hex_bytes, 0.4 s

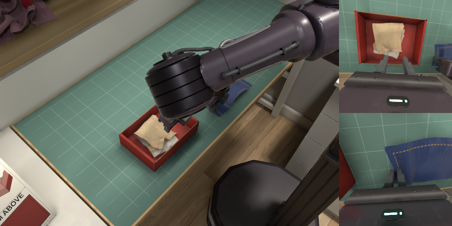R 193 965 776, 4 100 9, 66 -9 75, 10. L 34 861 621, -10 97 20, 68 -8 73, 40. Base. Camera 979, 2 79 61, 100 -3 0

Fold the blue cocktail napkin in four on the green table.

7FD7EF7E7810807819D2A800800800800800800A20800800800
